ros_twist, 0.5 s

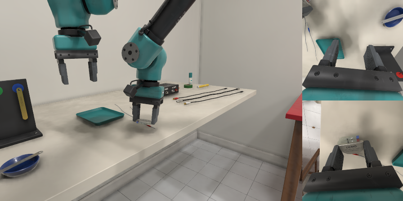R 658 -25 45, -1 14 -99, 70 70 9, 49. L 688 150 185, 2 0 -100, -6 100 0, 60. Camera 190 211 237, 85 -47 -25, -49 -87 -3

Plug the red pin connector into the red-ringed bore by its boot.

right_twist: {linear: {x: 0.006, y: -0.187, z: 0.032}, angular: {x: 0.87, y: 0.53, z: -0.57}}
right_gripper: {position: 0.039}
left_twist: {linear: {x: -0.021, y: -0.208, z: -0.112}, angular: {x: 0.02, y: -0.05, z: 0.16}}
left_gripper: {position: 0.041}
